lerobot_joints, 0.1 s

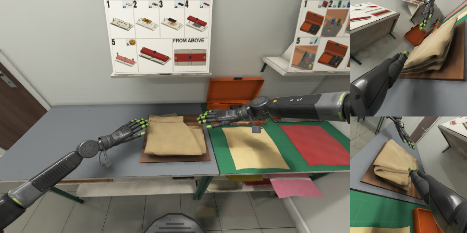R joints 114 45 -145 88 -4 31 82, 517 -214 83, 11 13 -98, 27 95 16, 29, tips 55 104 74, 27 143 97, 5 153 102, -18 145 97, -40 123 85. L joints 20 54 -35 103 93 -21 -47, 494 198 34, 41 -35 -84, -55 64 -53, 29, tips 55 -104 74, 27 -143 97, 4 -154 102, -17 -145 98, -40 -123 86. Torso joints 269. Base. Head 0 41. Camera 106 0 582, 71 0 -70, 0 -100 0
{"right_j1.pos": 114.5, "right_j2.pos": 44.8, "right_j3.pos": -144.8, "right_j4.pos": 88.2, "right_j5.pos": -4.2, "right_j6.pos": 31.0, "right_j7.pos": 81.8, "right_grip.pos": 31, "right_thumb_x.pos": 55.4, "right_thumb_y.pos": 103.8, "right_thumb_z.pos": 74.0, "right_index_x.pos": 27.1, "right_index_y.pos": 143.4, "right_index_z.pos": 97.1, "right_middle_x.pos": 4.5, "right_middle_y.pos": 153.2, "right_middle_z.pos": 101.7, "right_ring_x.pos": -17.6, "right_ring_y.pos": 145.1, "right_ring_z.pos": 97.4, "right_little_x.pos": -40.2, "right_little_y.pos": 122.7, "right_little_z.pos": 85.2, "left_j1.pos": 19.7, "left_j2.pos": 54.4, "left_j3.pos": -34.7, "left_j4.pos": 103.3, "left_j5.pos": 93.2, "left_j6.pos": -21.1, "left_j7.pos": -47.2, "left_grip.pos": 30, "left_thumb_x.pos": 55.2, "left_thumb_y.pos": -104.3, "left_thumb_z.pos": 74.1, "left_index_x.pos": 27.0, "left_index_y.pos": -143.4, "left_index_z.pos": 96.8, "left_middle_x.pos": 4.4, "left_middle_y.pos": -153.7, "left_middle_z.pos": 102.0, "left_ring_x.pos": -17.1, "left_ring_y.pos": -144.8, "left_ring_z.pos": 97.5, "left_little_x.pos": -39.9, "left_little_y.pos": -122.5, "left_little_z.pos": 85.6, "t1.pos": 269.0, "forward.pos": 0.0, "left.pos": 0.0, "turn_left.pos": 0.0, "pan.pos": -0.1, "tilt.pos": 41.3}

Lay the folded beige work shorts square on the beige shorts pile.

{"right_j1.pos": 113.3, "right_j2.pos": 45.4, "right_j3.pos": -142.8, "right_j4.pos": 86.8, "right_j5.pos": -10.6, "right_j6.pos": 36.3, "right_j7.pos": 82.6, "right_grip.pos": 31, "right_thumb_x.pos": 56.1, "right_thumb_y.pos": 104.3, "right_thumb_z.pos": 74.1, "right_index_x.pos": 27.1, "right_index_y.pos": 143.5, "right_index_z.pos": 97.0, "right_middle_x.pos": 4.4, "right_middle_y.pos": 153.0, "right_middle_z.pos": 101.6, "right_ring_x.pos": -18.0, "right_ring_y.pos": 145.3, "right_ring_z.pos": 97.6, "right_little_x.pos": -40.3, "right_little_y.pos": 122.8, "right_little_z.pos": 85.1, "left_j1.pos": 23.8, "left_j2.pos": 55.5, "left_j3.pos": -39.0, "left_j4.pos": 103.8, "left_j5.pos": 87.0, "left_j6.pos": -20.9, "left_j7.pos": -38.4, "left_grip.pos": 30, "left_thumb_x.pos": 55.2, "left_thumb_y.pos": -104.7, "left_thumb_z.pos": 74.3, "left_index_x.pos": 26.9, "left_index_y.pos": -143.0, "left_index_z.pos": 96.4, "left_middle_x.pos": 4.4, "left_middle_y.pos": -153.3, "left_middle_z.pos": 101.5, "left_ring_x.pos": -17.1, "left_ring_y.pos": -144.0, "left_ring_z.pos": 97.5, "left_little_x.pos": -40.1, "left_little_y.pos": -122.3, "left_little_z.pos": 85.7, "t1.pos": 268.9, "forward.pos": 0.0, "left.pos": 0.2, "turn_left.pos": 0.0, "pan.pos": 0.0, "tilt.pos": 41.3}
